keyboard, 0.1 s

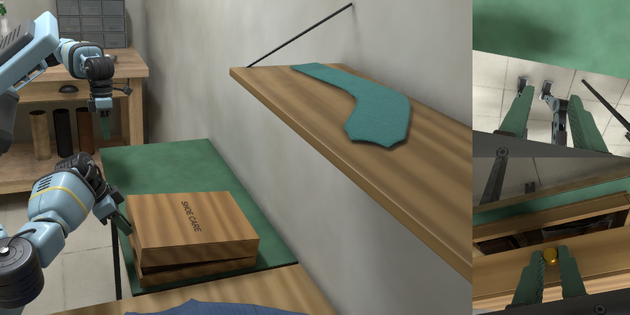R -239 701 983, 48 86 17, -34 0 94, 18. L -382 615 1364, 7 98 -16, 35 -18 -92, 40. Base. Camera 799, 3 44 90, 100 -6 0

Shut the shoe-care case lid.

R> f2 s1 x5
